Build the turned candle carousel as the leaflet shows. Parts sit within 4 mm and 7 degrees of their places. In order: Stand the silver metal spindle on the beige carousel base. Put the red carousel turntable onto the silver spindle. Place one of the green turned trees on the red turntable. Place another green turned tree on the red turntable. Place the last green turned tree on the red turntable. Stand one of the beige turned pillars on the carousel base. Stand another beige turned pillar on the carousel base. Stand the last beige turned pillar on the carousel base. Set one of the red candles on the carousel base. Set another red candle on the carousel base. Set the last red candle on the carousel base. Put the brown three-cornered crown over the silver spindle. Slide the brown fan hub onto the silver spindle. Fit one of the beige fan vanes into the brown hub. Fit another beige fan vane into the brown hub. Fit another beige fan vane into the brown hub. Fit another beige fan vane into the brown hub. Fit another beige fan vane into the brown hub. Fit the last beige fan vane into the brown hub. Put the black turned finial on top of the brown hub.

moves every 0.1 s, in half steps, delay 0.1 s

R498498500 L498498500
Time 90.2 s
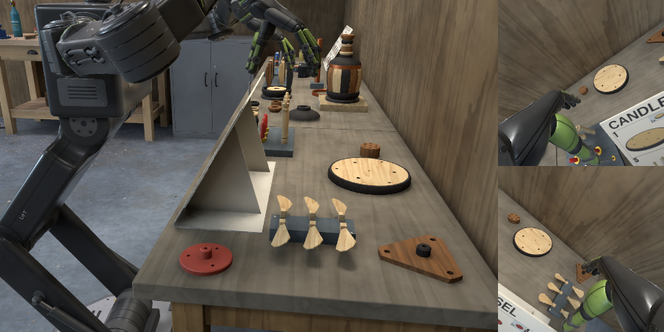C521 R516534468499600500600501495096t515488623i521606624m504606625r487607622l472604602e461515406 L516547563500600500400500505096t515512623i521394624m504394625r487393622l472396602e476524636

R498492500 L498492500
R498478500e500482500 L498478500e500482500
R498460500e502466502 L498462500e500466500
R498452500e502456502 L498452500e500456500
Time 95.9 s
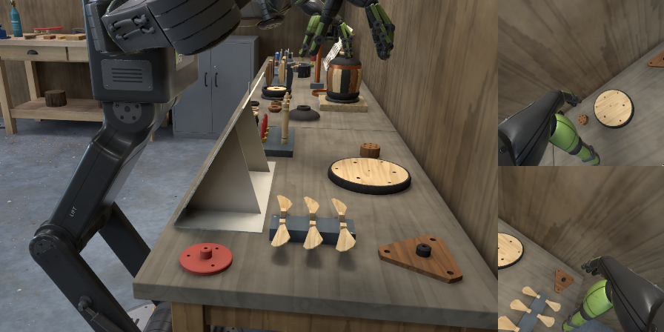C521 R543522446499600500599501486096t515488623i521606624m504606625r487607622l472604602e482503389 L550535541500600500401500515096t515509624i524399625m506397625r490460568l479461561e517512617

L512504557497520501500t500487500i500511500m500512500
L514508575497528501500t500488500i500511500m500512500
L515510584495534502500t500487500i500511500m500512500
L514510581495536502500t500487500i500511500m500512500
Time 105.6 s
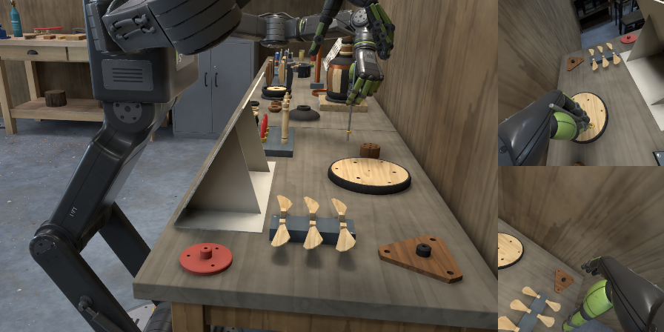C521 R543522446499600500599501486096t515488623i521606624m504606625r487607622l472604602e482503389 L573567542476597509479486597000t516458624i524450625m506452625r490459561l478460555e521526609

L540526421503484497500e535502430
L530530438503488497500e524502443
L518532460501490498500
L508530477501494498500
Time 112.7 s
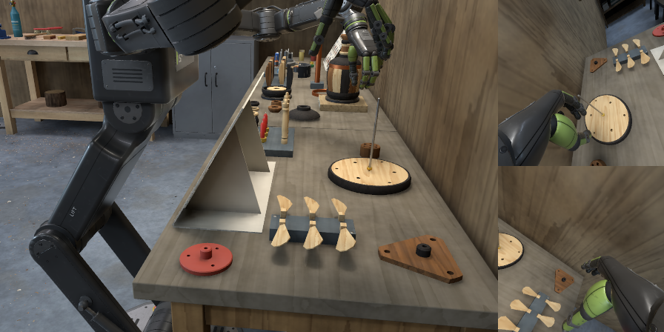C521 R543522446499600500599501486096t515488623i521606624m504606625r487607622l472604602e482503389 L575554544500600500463500593028t515475625i523432625m506431625r490460566l479461559e515522617

B488499481
B478498468
B470498456
B463499445
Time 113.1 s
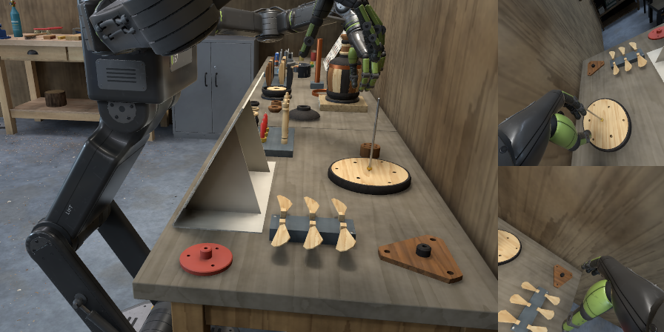C521 R535523441499600500598501481096t515488623i521606624m504606625r487607622l472604602e470503387 L573555537500600500468500595028t515475625i523432625m506431625r490460566l479461559e516522614

B458499436
B454498430
B451499427
B451499426
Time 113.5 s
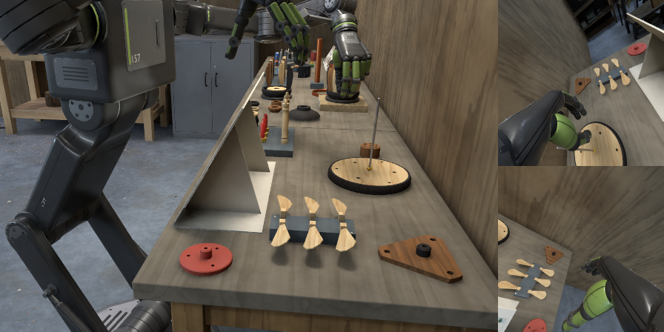C521 R501522427499600500593501463096t515488623i521606624m504606625r487607622l472604602e428503386 L556554514500600500487500599028t515475625i523432625m506431625r490460566l479461559e516522600

B452499426
B454499430
B458499437
B464498446
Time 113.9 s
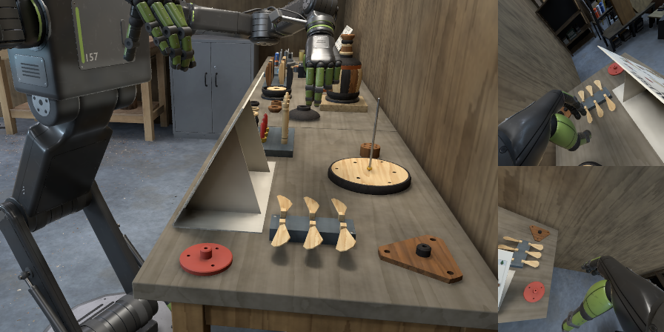C521 R460522418499600500582501443096t515488623i521606624m504606625r487607622l472604602e381503394 L533554491500600500509500600028t515475625i523432625m506431625r490460566l479461559e512522584

B471498457
B480499469
B489500482
hold
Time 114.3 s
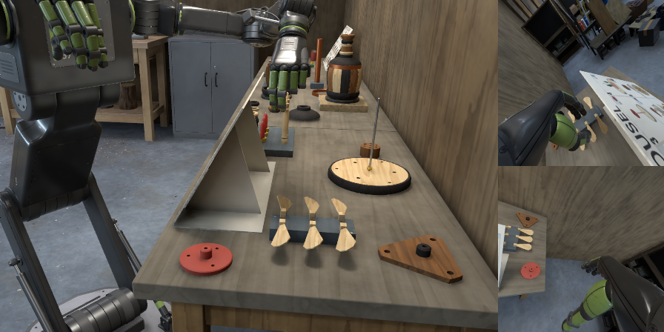C521 R433522418500600500574500432096t515488623i521606624m504606625r487607622l472604602e352503405 L516553480501600500522500597028t515475625i523432625m506431625r490460566l479461559e509523574

hold
hold
hold
hold
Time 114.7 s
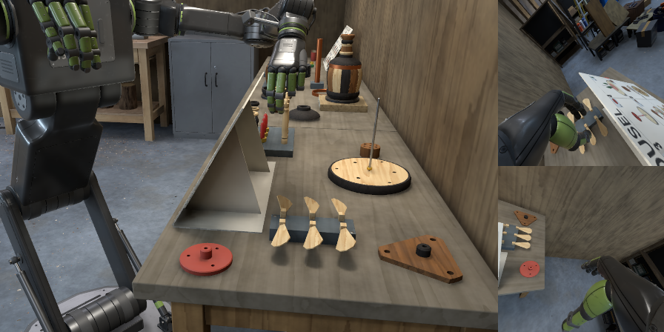C521 R433523418499600501573501432096t515488623i521606624m504606625r487607622l472604602e350503406 L516554479500600500523500597028t515475625i523432625m506431625r490460566l479461559e508523574

hold
hold
hold
hold
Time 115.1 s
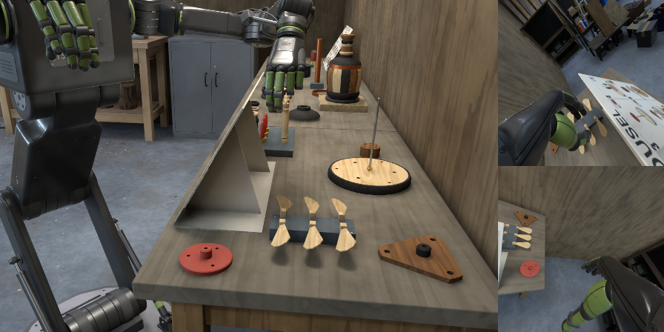C521 R432522418499600500573501432096t515488623i521606624m504606625r487607622l472604602e350503406 L515554479500600500523500597028t515475625i523432625m506431625r490460566l479461559e508522574

hold
L505498488500496500500t500508500i500492500m500492500
L513500471500490500500
L523504450500482500500
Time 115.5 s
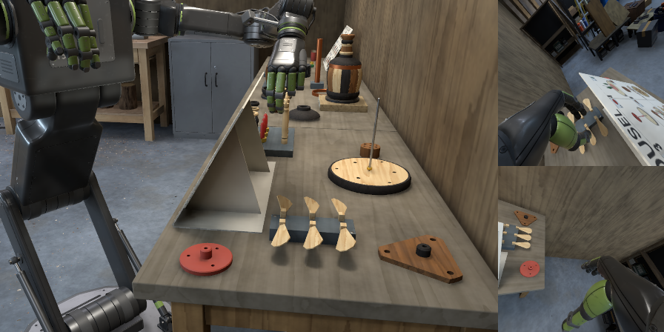C521 R432522418499600500573501432096t515488623i521606624m504606625r487607622l472604602e350503406 L516554478500600500522500598031t515476625i523430625m506430625r490460566l479461559e508523573

L531506433500474500500
L532506424500470500500
L532508422499466498500
L528508423499464498500
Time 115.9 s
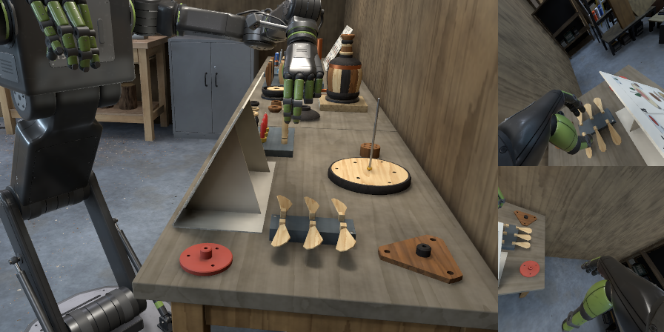C521 R432522418499600500573501432096t515488623i521606624m504606625r487607622l472604602e350503406 L523556465499600500505500600044t515482625i523424625m506424625r490460566l479461559e509523560

L525508426499464498500
L518512430499464498500
L512514432499464498500e481492433
L504516434499464498500e477490436
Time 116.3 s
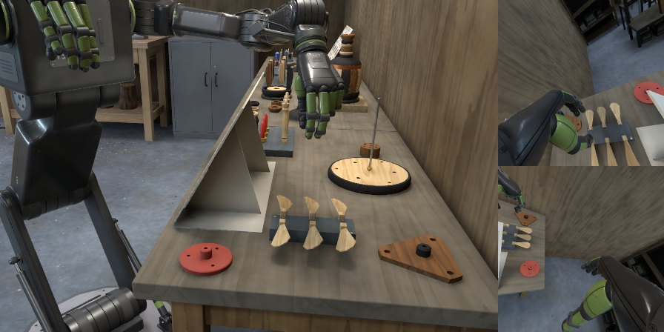C521 R432522418499600500573501432096t515488623i521606624m504606625r487607622l472604602e350503406 L528558448499600501479499598044t515483625i523424625m506424625r490460566l479461559e506522545

L494516437499464498500
L482518443498464499500
L467524449498464499500
L455526461499464498500
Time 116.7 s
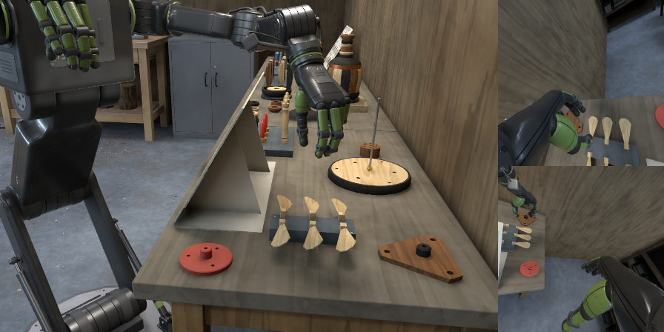C521 R432522418499600500573501432096t515488623i521606624m504606625r487607622l472604602e350503406 L528562434499600500454500589044t515483625i523424625m506424625r490460566l479461559e501520531

L450524471499464498500
L444526479500464500500
L440526486500464500500
L437526491500466500500
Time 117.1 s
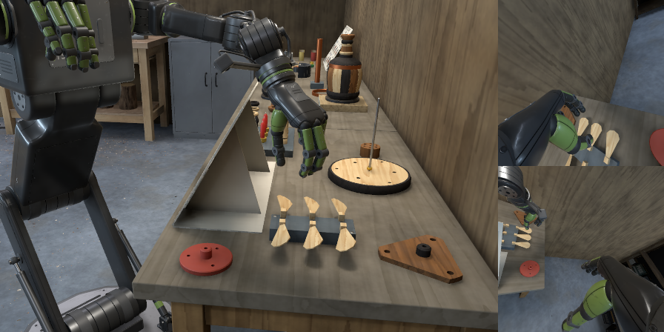C521 R432522418499600500573501432096t515488623i521606624m504606625r487607622l472604602e350503406 L517568426500600500432500573044t515483625i523424625m506424625r490460566l479461559e496522522

L436526495500466500500
L435530500500464500500e471508463
L435530500500464500500e466510462
L436532502500466500500
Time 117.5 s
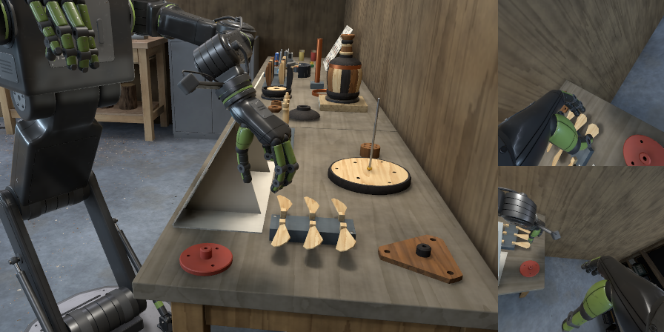C521 R432522418499600500573501432096t515488623i521606624m504606625r487607622l472604602e350503406 L503575424500600500415500552044t515483625i523424625m506424625r490460566l479461559e491525515

L433540505500464500500
L433550505502464499500
L437556506502466499500
L450560506500472500500
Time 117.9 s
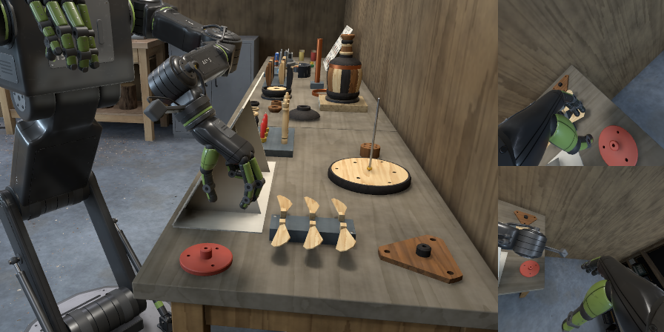C521 R432522418499600500573501432096t515488623i521606624m504606625r487607622l472604602e350503406 L489584424500600500404500528044t515483625i523424625m506424625r490460566l479461559e482531508

L464556506500476500500
L480546504500482500500
L490534503500490500500
L497518503500496500500
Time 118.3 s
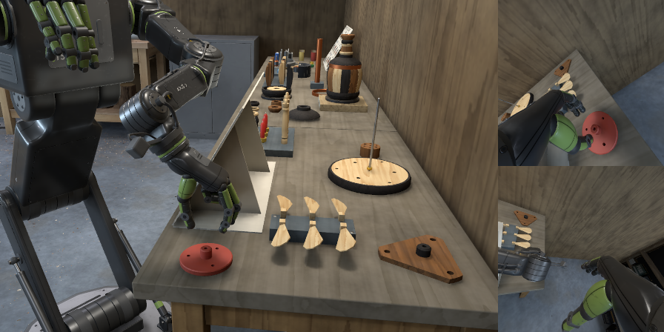C521 R432522418499600500573501432096t515488623i521606624m504606625r487607622l472604602e350503406 L481596425500600500400500510044t515483625i523424625m506424625r490460566l479461559e472538503

hold
L501498504
hold
hold
hold
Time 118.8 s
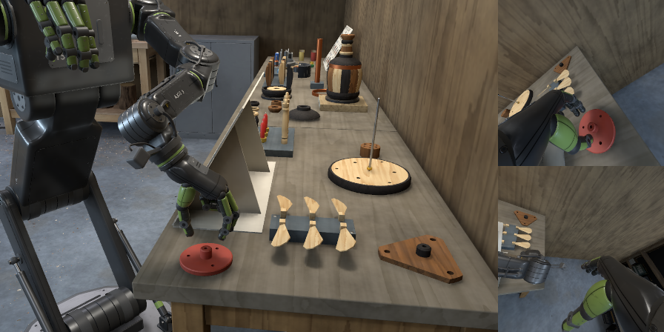C521 R432522418499600500573501432096t515488623i521606624m504606625r487607622l472604602e350503406 L480599425500600500400500508044t515483625i523424625m506424625r490460566l479461559e471539502

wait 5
L497514505
L495532505
L497536505
L499528504
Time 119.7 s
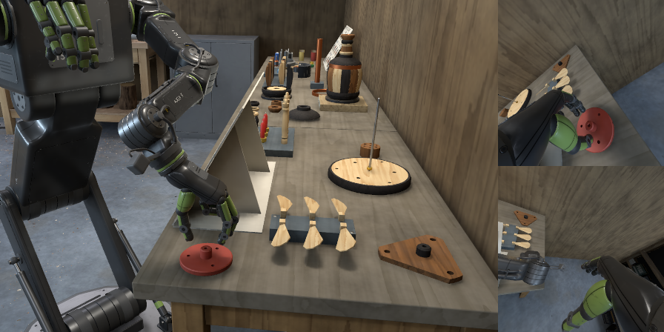C521 R432522418499600500573501432096t515488623i521606624m504606625r487607622l472604602e350503406 L480603425500600500400500508044t515483625i523424625m506424625r490460566l479461559e470541502

L499520502
L499514502e490500495
L499506502
hold
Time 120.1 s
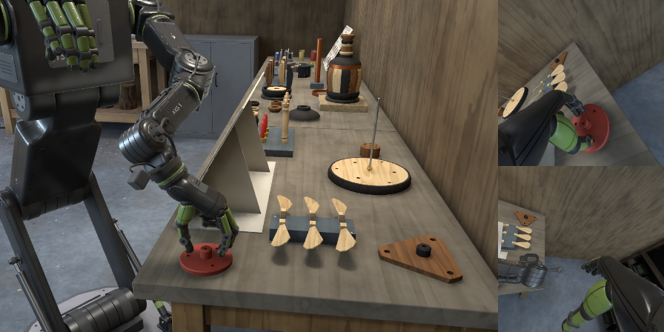C521 R432522418499600500573501432096t515488623i521606624m504606625r487607622l472604602e350503406 L480608425500600500400500508044t515483625i523424625m506424625r490460566l479461559e468543502

hold
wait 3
L502496506
hold
hold
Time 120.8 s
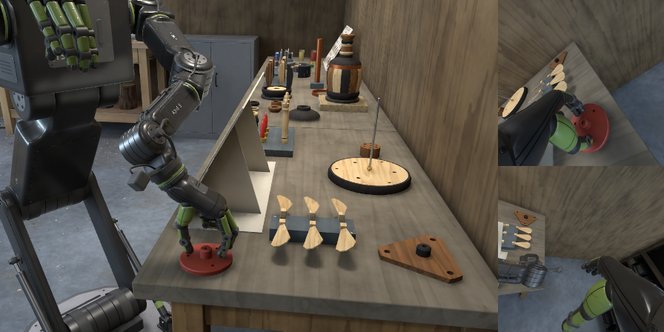C521 R432522418499600500573501432096t515488623i521606624m504606625r487607622l472604602e350503406 L480608425500600500400500508044t515483625i523424625m506424625r490460566l479461559e468542502

hold
L499498502t500494500i500505500m500505500
hold
Lt500494500m500505500
Lt500495500i500505500m500505500
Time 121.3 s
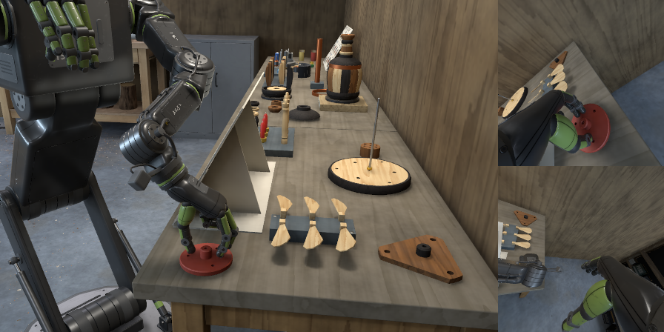C521 R432522418499600500573501432096t515488623i521606624m504606625r487607622l472604602e350503406 L480608425500600500400500508036t515479625i523427625m506427625r490460566l479461559e468542502

Lt500496500m500505500
Lt500496500i500505500m500505500
Lt500495500i500505500m500505500
Lt500495500i500505500m500505500
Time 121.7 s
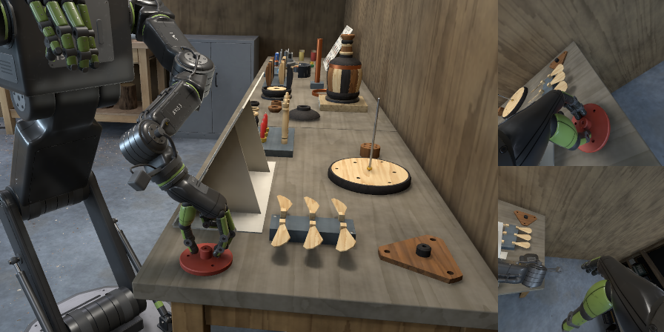C521 R432522418499600500573501432096t515488623i521606624m504606625r487607622l472604602e350503406 L480608425500600500400500508026t515474625i523432625m506433625r490460566l479461559e468542502

Lt500495500i500505500m500505500
Lt500495500i500505500m500505500
Lt500500499i501500500m500505500
Lt500496499i500502499m500501499
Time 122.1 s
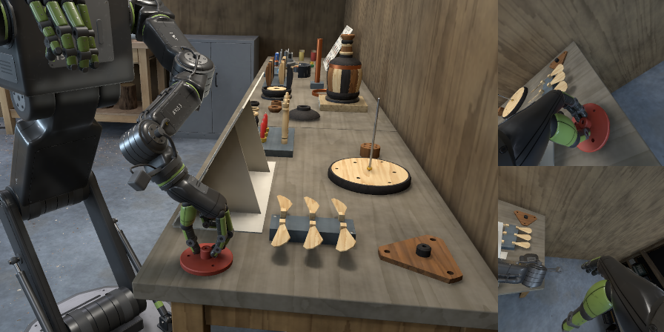C521 R432522418499600500573501432096t515488623i521606624m504606625r487607622l472604602e350503406 L480608425500600500400500508016t515469625i524437626m506439626r490460566l479461559e468542502

Lt500491497i499504498m500502498r500500498l500500498
Lt500492498i499503499m500500498r500500497
Lm500502499l500500497
L499490502t501495499r500500497
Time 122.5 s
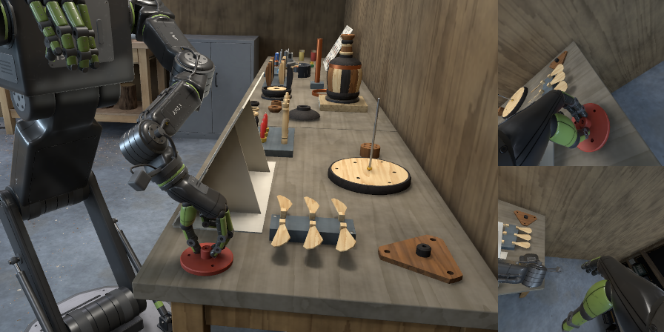C521 R432522418499600500573501432096t515488623i521606624m504606625r487607622l472604602e350503406 L480608425500600500400500508015t515468624i524437625m506438625r490460564l479461558e468542502

L499484502l501499498
L501478504r500499498
L501472504
L501468502r500499498l500499499
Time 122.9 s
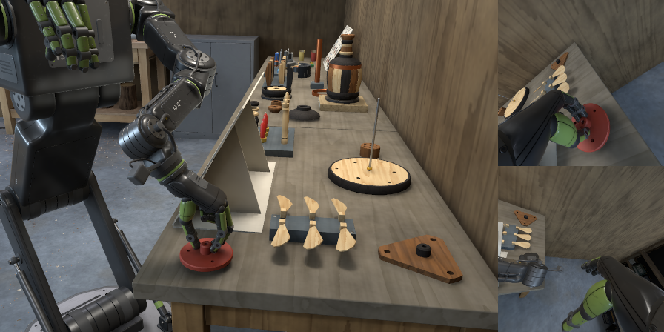C521 R432522418499600501573501432096t515488623i521606624m504606625r487607622l472604602e350503406 L480605425500600500400500508016t515469624i524437625m506439625r490459561l479460555e469542502

L499470502
L501482504
L501492504
hold
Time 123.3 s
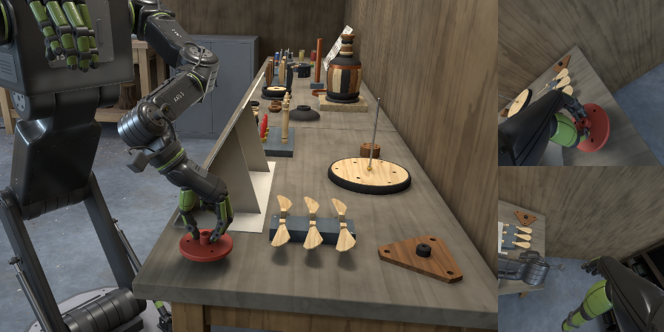C521 R432522418499600500573501432096t515488623i521606624m504606625r487607622l472604602e350503406 L480601425500600500400500508016t515469624i524437625m506439625r490459560l479459554e471539502

hold
L503480503
L507458504
L525438507
L543428511
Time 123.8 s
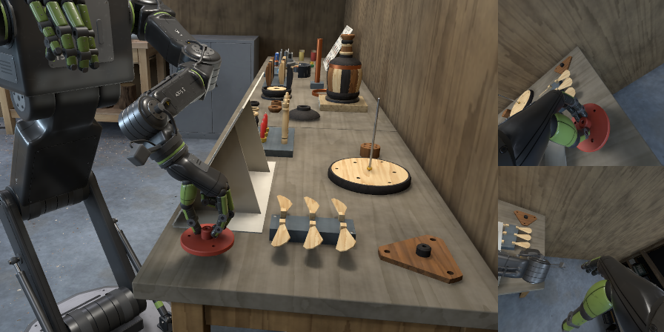C521 R432522418499600501573501432096t515488623i521606624m504606625r487607622l472604602e350503406 L481597425500600500400500508016t515469624i524437625m506439625r490459560l479459554e473538503

L564426513e537458514
L577432513e537458519
L588438516e538460523
L591446520498502501500
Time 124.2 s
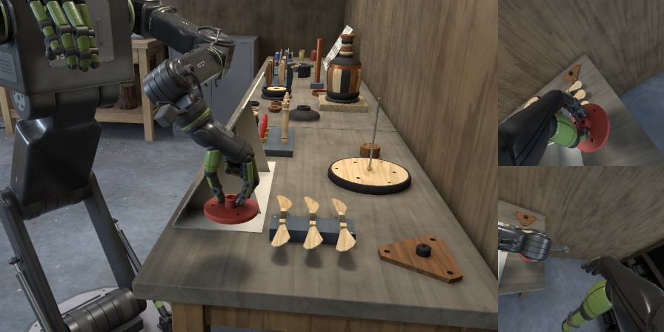C521 R432522418499600500573501432096t515488623i521606624m504606625r487607622l472604602e350503406 L494582427500600500400500508016t515469624i524437625m506439625r490459560l479459554e481529506

L593452521
L594456523
L597460526
L596462529
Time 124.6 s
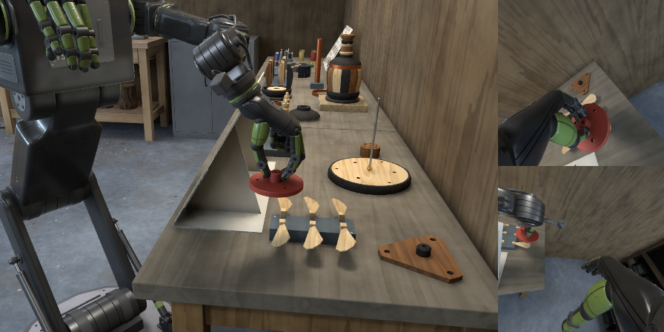C521 R432522418499600500573501432096t515488623i521606624m504606625r487607622l472604602e350503406 L514571431500600500400500509016t515469624i524437625m506439625r490459560l479459554e488523512

L595464533
L596466539500502500500
L594468544t502495499i499504499e517476522
L591470549498502499500e520480526
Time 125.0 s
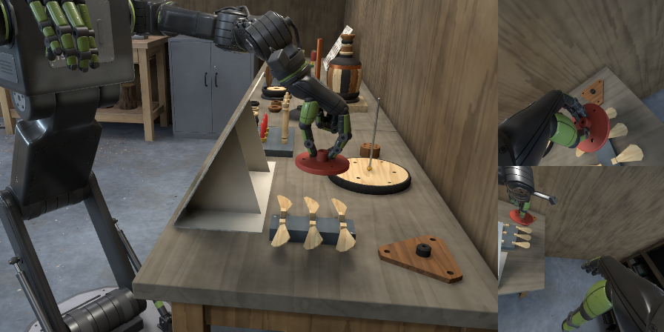C521 R432522418499600500573501432096t515488623i521606624m504606625r487607622l472604602e350503406 L536564438500600500400500509016t515469624i524437625m506439625r490459560l479459554e493519517

L588472554e519484524
L586474561e518484526
L579474567
L578474576
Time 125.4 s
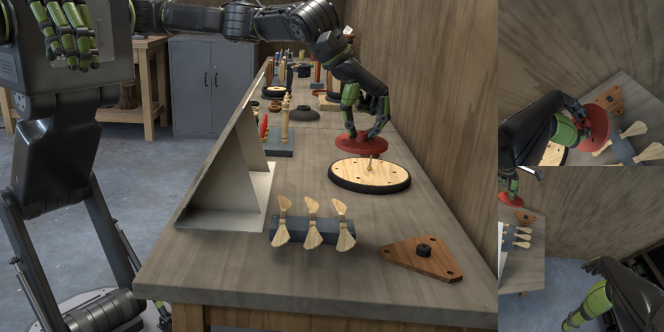C521 R432523418499600500573501432096t515488623i521606624m504606625r487607622l472604602e350503406 L555559449500600499401500510016t516469625i523437625m506439625r490459560l479459554e497515523

L569478580498502501500
L562478584
L557480590499502498500
L552480593t500494498l500500499
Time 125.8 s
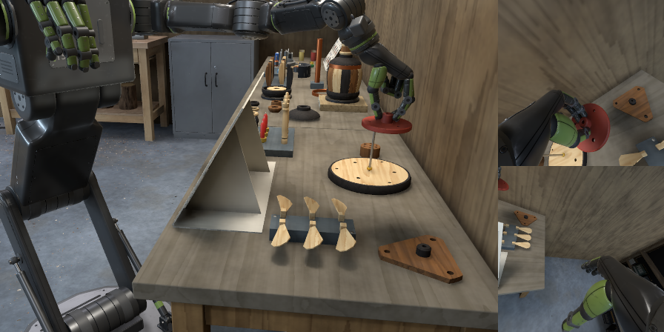C521 R432522418499600500573501432096t515488623i521606624m504606625r487607622l472604602e350503406 L571554466500600499401500511016t516469625i523437625m506439625r490459560l479459554e503513534

L546482595
L540484597e519494567
L535486602
L534484603500502500500t501495499
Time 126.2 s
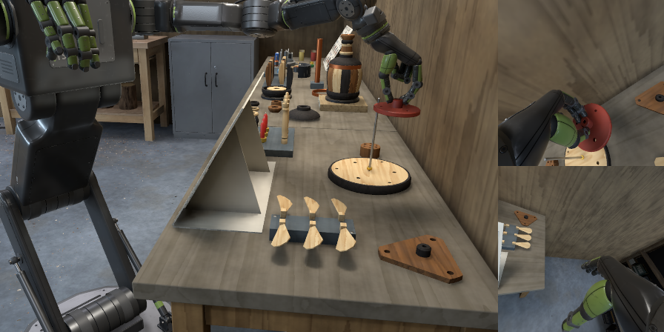C521 R432522418499600500573501432096t515488623i521606624m504606625r487607622l472604602e350503406 L582550486500600499401500512014t515468624i524437625m506440624r490459559l478459554e508513549

L529486602
L525486603m500501500
L523488604r500499499
L521488602t501494499
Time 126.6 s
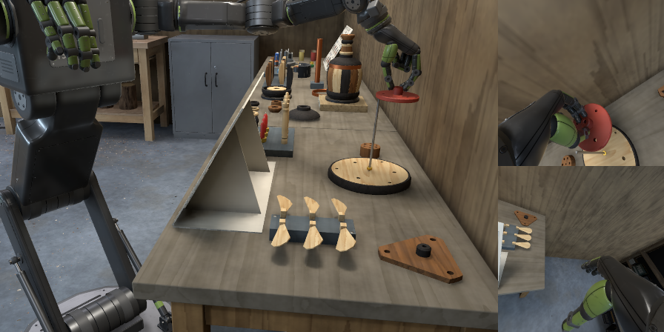C521 R432522418499600500573501432096t515488623i521606624m504606625r487607622l472604602e350503406 L589548509500600499401500513014t515468624i524437625m506441624r490459559l478459554e509513566

L518488591498502501500i499505499
L513490575l500500499
L508494558500500500500
L506494542m500501499e498494521
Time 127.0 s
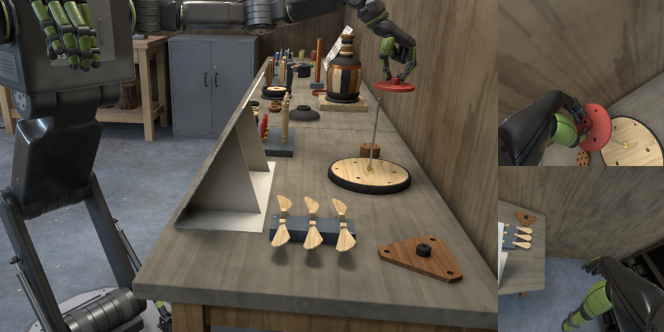C521 R433522418499600500573501432096t515488623i521606624m504606625r487607622l472604602e350503406 L593546529500600498401500514014t515468624i523437626m506441625r490458559l478459553e508513578

L502494520i500506498r500500499
Lt501494498
hold
L496496499
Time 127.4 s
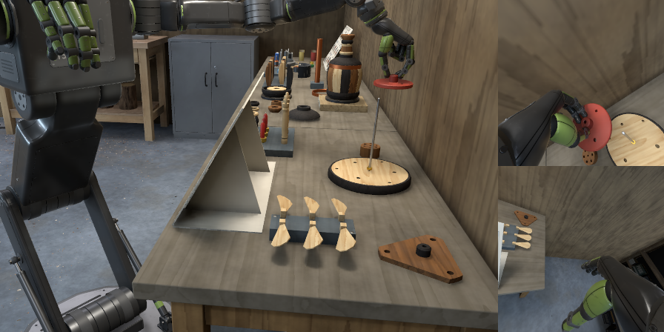C521 R433522418499600500573501432096t515488623i521606624m504606625r487607622l472604602e350503406 L594546534500600498401500513014t515468624i524437625m506441624r490458558l478459553e508513581

hold
hold
hold
hold
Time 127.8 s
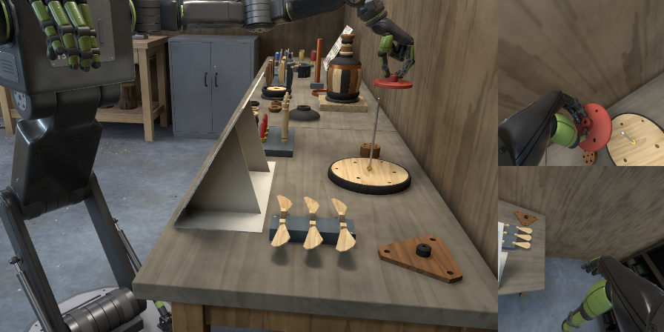C521 R433522418499600500573501432096t515488623i521606624m504606625r487607622l472604602e350503406 L594546534500600499401500513014t515468624i524437625m506441624r490458558l478459552e508513581

hold
L485500490
L473504477499500498500
L462506467t502493498
L456506463
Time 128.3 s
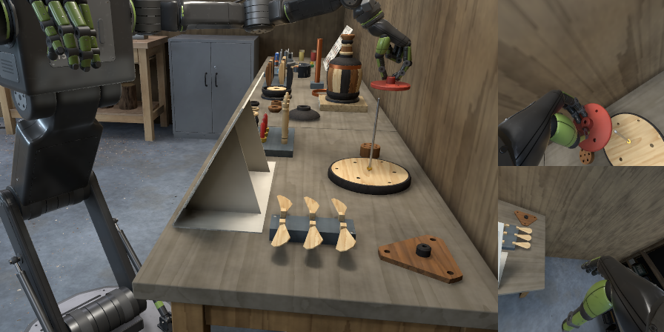C521 R433522418499600500573501432096t515488623i521606624m504606625r487607622l472604602e350503406 L591547531501600498401501513014t515468624i524437625m506441624r490458558l478459552e507513583

L459504464499500498500
L468504474
L479508483
L488510493
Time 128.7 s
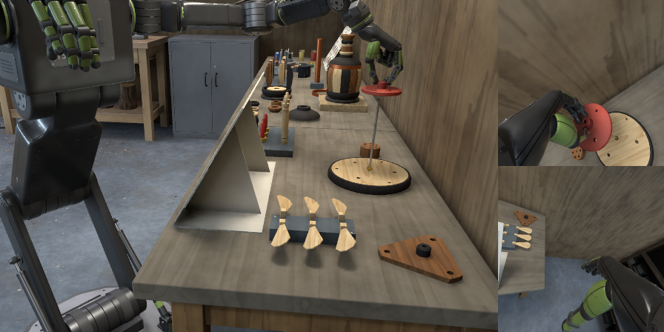C521 R432522418499600500573501432096t515488623i521606624m504606625r487607622l472604602e350503406 L584549524502600498401502513013t515468624i524437625m506441624r490458558l478459552e507515585

L493510498
L498508501
L498506499t502494499i498506498
L496506499
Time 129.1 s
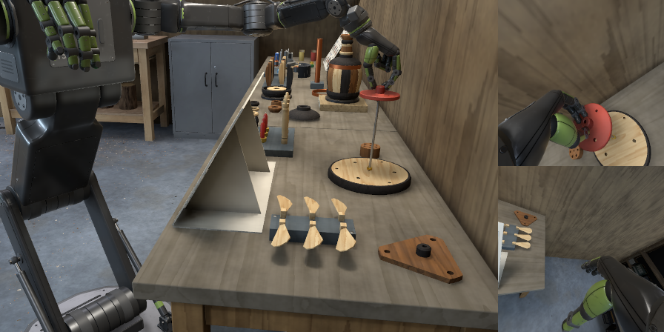C521 R433522418499600500573501432096t515488623i521606624m504606625r487607622l472604602e350503406 L583551523502600498401502513013t515468624i524437625m506441624r490458558l478459552e507516585

L496508501
L498506501
L498502501
hold
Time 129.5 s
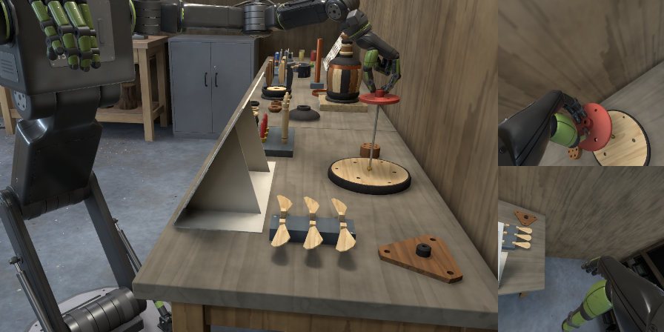C521 R433522418499600500573501432096t515488623i521606624m504606625r487607622l472604602e350503406 L583553523501600498401502513014t516468624i523437625m506442624r490458558l478459552e507517585

hold
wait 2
L496496499
L495496497
L495496497
